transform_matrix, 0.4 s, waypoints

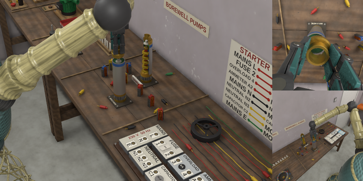R 676 -191 296, 0 0 -100, 50 87 0, 39. Base. Camera -386 -1409 1248, 56 58 -59, 72 -70 -1
matrix: -0.866 0.501 0.000 0.676 0.501 0.866 0.000 -0.191 0.000 0.000 -1.000 0.296; gripper: 0.039
base: 0.000 0.000 0.000

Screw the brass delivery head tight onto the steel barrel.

matrix: -0.865 0.501 -0.001 0.674 0.501 0.865 -0.001 -0.195 0.000 -0.001 -1.000 0.285; gripper: 0.029
